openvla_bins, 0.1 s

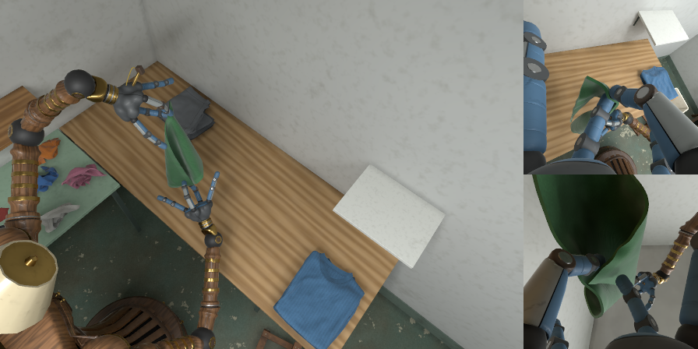R -327 38 1557, -39 -91 -15, -9 20 -97, 29, tips 0 -24 179, 143 0 161, 0 24 179, -143 0 160. L -327 -210 1230, 72 19 67, 69 -13 -71, 0, tips 0 11 179, 123 0 175, 0 -6 181, -116 0 177. Base. Camera 2520, 6 -49 -87

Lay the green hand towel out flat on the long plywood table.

128 128 129 128 128 128 24 128 129 128 128 128 128 128 127 128 128 128 128 128 128 128 128 128 128 0 128 128 128 128 128 128 128 128 128 128 128 128 128 128 128
